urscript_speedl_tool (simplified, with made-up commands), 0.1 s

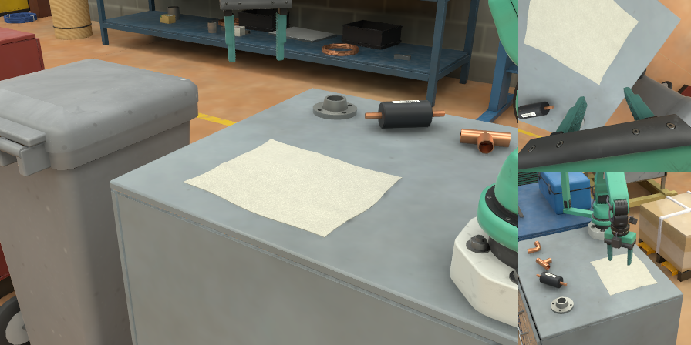R -8 221 920, 0 100 0, -100 0 -9, 68. Camera 1310, -1 43 90, 100 1 0

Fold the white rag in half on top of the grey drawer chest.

speedl(in_tool([0.091, 0.059, 0.170, 0.00, 0.00, 1.31]), a=5)
rq_move(191)
